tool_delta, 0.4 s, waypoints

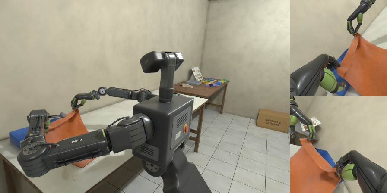R -462 428 1156, -49 87 -9, -85 -50 -17, 0, tips 13 47 122, 23 57 126, 3 57 126, -13 49 122, -27 51 109. L -537 466 923, -19 91 37, 40 41 -82, 50, tips 15 -15 124, 21 -79 126, 4 -79 125, -13 -80 122, -28 -82 109. Base. Camera 1438, 1 27 96, 100 -5 0

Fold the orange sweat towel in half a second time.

R511487490501501499500t506524487i497480492m502490495r500500500l500501500 L510511493499501501500t500500500i499502500m501499501r500500500l500501500 B500500500
